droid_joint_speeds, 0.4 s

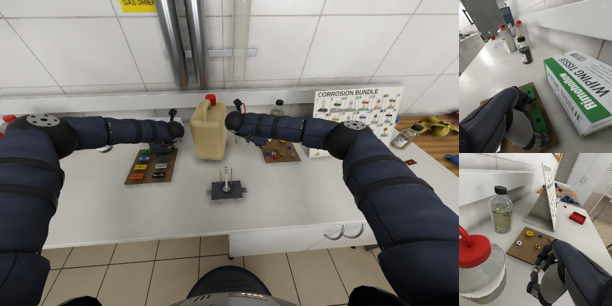R joints 84 15 -98 76 -129 103 -25, 647 -134 83, 37 2 -93, 5 -100 0, 5, tips 18 32 106, 18 60 108, 6 44 65, -10 42 58, -22 41 53. L joints 94 27 -124 75 -118 79 -21, 665 298 31, 39 2 -92, 5 -100 0, 40, tips 15 -9 125, 15 -84 125, 6 -44 74, -10 -40 66, -21 -39 60. Torso joints 681. Base. Camera 130 -2 562, 68 -2 -73, -3 -100 0

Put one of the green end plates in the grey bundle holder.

[0.00, 0.00, 0.00, 0.00, 0.00, 0.00, 0.00, 0.99, 0.000, 0.000, 0.000, 0.000, 0.000, 0.000, 0.000, 0.000, 0.000, 0.000, 0.000, 0.000, 0.000, 0.000, 0.000, -0.02, 0.00, 0.00, -0.02, -0.01, -0.01, 0.00, 0.58, 0.000, 0.000, 0.000, 0.000, 0.000, 0.000, 0.000, 0.000, 0.000, 0.000, 0.000, 0.000, 0.000, 0.000, 0.000, 0.000, 0.000, 0.000, 0.000]
